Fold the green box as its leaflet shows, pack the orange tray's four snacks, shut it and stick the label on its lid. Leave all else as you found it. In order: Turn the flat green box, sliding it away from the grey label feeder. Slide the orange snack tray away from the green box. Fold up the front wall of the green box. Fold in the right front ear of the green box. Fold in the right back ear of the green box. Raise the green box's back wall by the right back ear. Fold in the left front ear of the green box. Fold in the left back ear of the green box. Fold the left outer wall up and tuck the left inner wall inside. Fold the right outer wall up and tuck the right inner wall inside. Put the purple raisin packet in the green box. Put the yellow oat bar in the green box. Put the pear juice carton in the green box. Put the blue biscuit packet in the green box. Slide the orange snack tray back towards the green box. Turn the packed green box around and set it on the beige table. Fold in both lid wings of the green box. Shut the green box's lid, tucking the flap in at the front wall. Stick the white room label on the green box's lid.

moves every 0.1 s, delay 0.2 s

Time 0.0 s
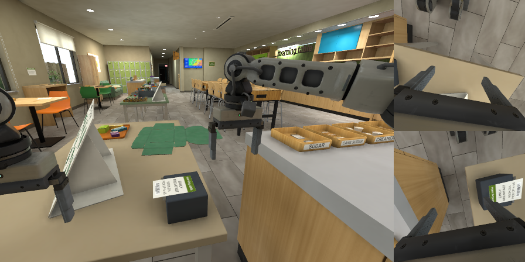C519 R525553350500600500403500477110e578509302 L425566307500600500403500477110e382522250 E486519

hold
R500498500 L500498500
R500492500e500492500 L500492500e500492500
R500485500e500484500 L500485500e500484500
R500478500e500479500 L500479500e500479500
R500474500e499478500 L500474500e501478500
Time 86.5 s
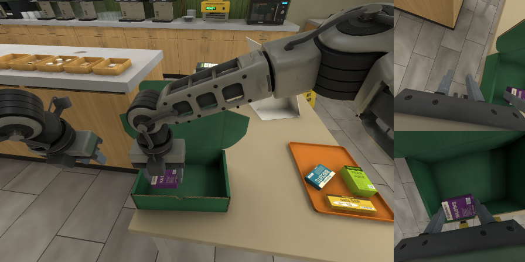C540 R478597312501600505600499498064e546515301 L433587321502593538600500496032e376521258 E500540

R501527501e494511500
R501512501e496505500
R501503500e500504501
Re501500500
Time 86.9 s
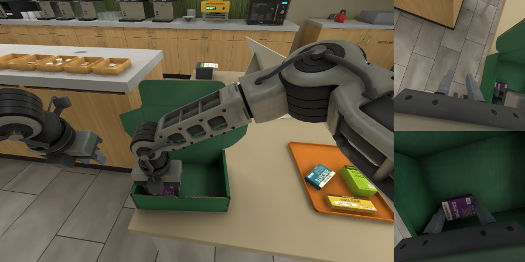C540 R476612312500600505600500496064e540524301 L433586321502593538600500496032e376521258 E500540

hold
hold
R500500500500499500510
R500500500500500500508
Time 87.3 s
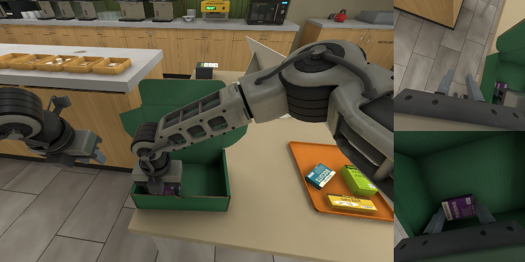C540 R477612312500600505600500496064e540524301 L433586321502593538600500496032e376521258 E500540

hold
R500500500500500500500
R500496500
R500472500
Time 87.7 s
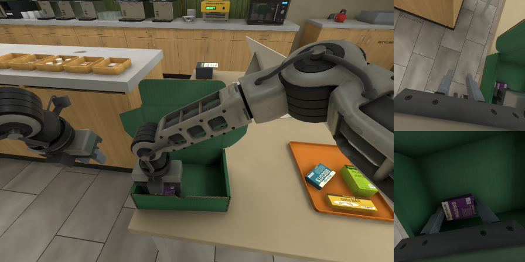C540 R477612312500600505600500496072e540524301 L433586321502593538600500496032e376521258 E500540

R503448500500499500496
R519447500500497500500
R537461498500494500496
R553480497500491500500
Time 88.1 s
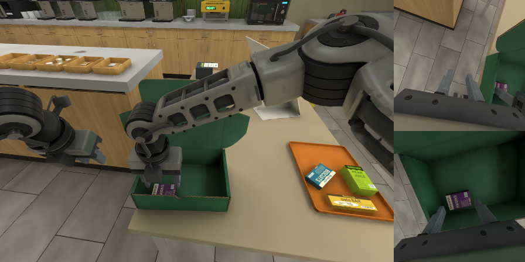C540 R478598312500600506600500497068e543517301 L433586321502593538600500496032e376521258 E500540

R562495497501489501496
R566501497501488501500
R566502496500488500496
R566502496500488500500e563499476
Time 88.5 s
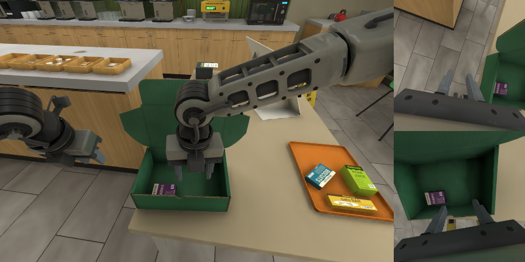C540 R502590311498600507599502511060e565508299 L433586321502593538600500496032e376521258 E500540

R566502496501488500496e562501469
R566501496501488500500e561506462
R566502496501487500496e558511455
R564503496501483501500e555519449
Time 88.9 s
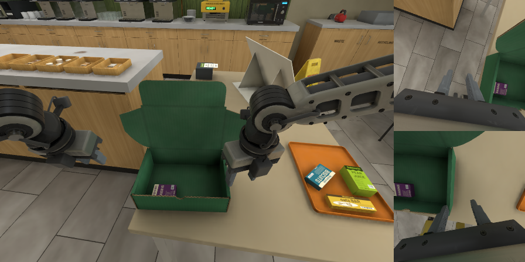C540 R530591309495600508596502529052e594509288 L433586321502593538600500496032e376521258 E500540

R563504496501478501500e549529445
R560505497502474501500e540530444
R557505497502472501500e529530447
R556505497502471501500
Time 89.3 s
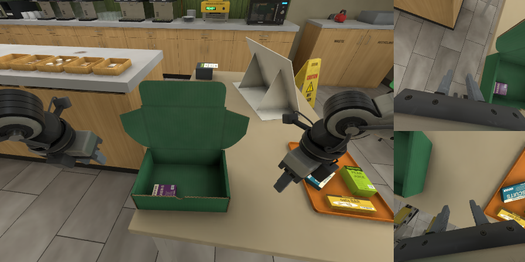C540 R558592307491599508583503555048e618517266 L433587321502593538600500496032e376521258 E500540

R556506496502471501500
R556505496503471501500
R555505496503470501500
R555505496502470501500
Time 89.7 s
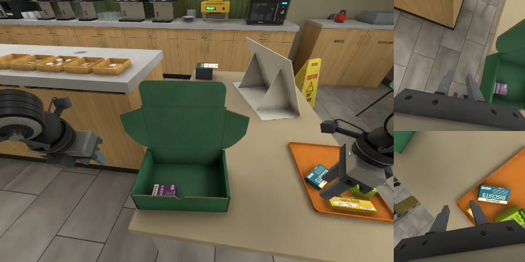C540 R582595305485599506553502585048e628529243 L433587321502593538600500496032e376521258 E500540

R552505496502472501500
R532503498501483501500
R510501500
hold
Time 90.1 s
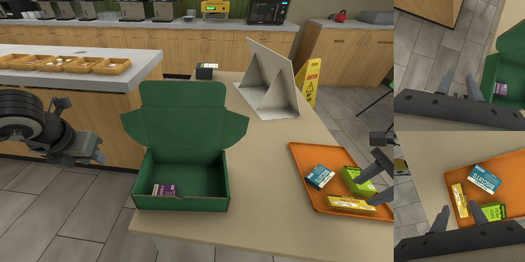C540 R605597303481598503515500599048e629533232 L433587321502593538600500496032e376521258 E500540

R499500500500499499500
R500500500
hold
R500503500500500500496
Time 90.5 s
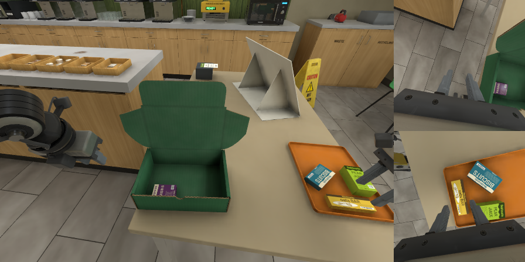C540 R606597303481598502512500599048e629534232 L433587321502593538600500496032e376521258 E500540

R500519501500501500500
R500534501500502500500
R500532501
R500521501
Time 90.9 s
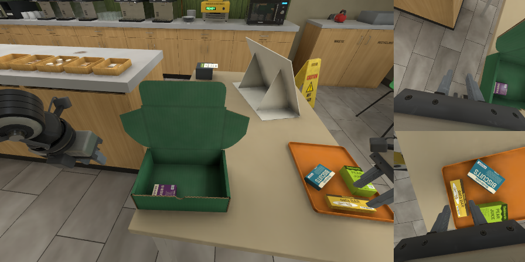C540 R606602304481598502513500599044e629533232 L433587321502593538600500496032e376521258 E500540

R500514502
R500511504501500500496
R500506503
hold
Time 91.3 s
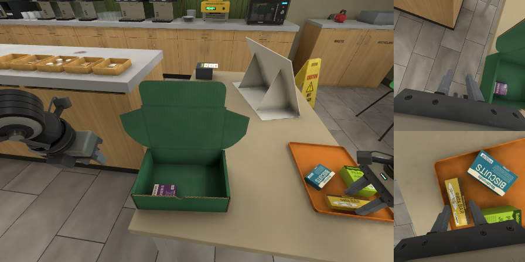C540 R606612304481598503514500599044e629533236 L433587321502593538600500496032e376521258 E500540

R500500500500501500496
hold
R500500500500500500496
hold
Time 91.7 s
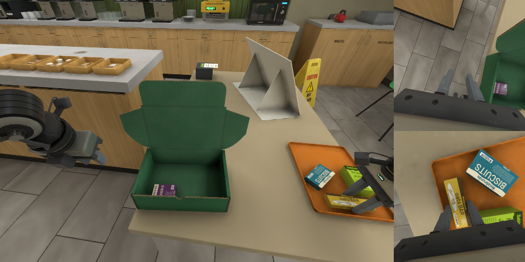C540 R606613305481598503514500599036e629533237 L433587321502593538600500496032e376521258 E500540

R500500500500500500496
hold
R500500500500500500496
R500496500
R496473501500502500500
R489451502500506500500
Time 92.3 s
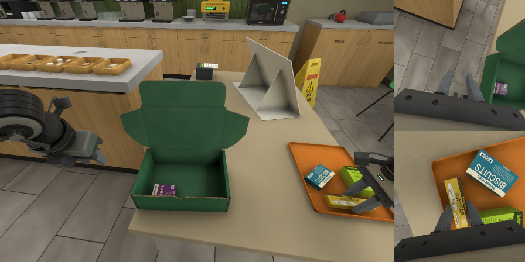C540 R606613305481598503514500599034e629533237 L433587321502593538600500496032e376521258 E500540

R473457503500515500500
R458477505499524500500
R451489506499528500500
R449492506500529501500
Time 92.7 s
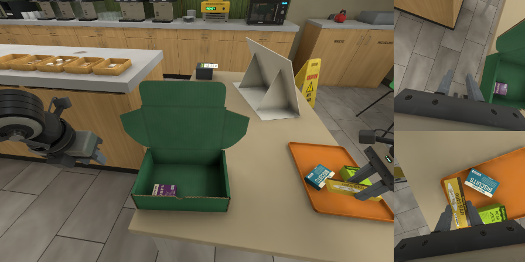C540 R598597306482598506530499595034e629533234 L433587321502593538600500496032e376521258 E500540

R449493506500530501500
R450494506500530500500e492485534
R450494506500529500500
R449493507500529501500
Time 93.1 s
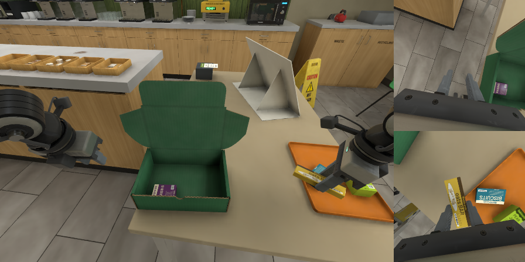C540 R575593309486598513568500574034e628530244 L433587321502593538600500496032e376521258 E500540

R444495507500527501500
R439496508500524500500
R436498508500519500500e454483559
R435499508500515501500e446487554
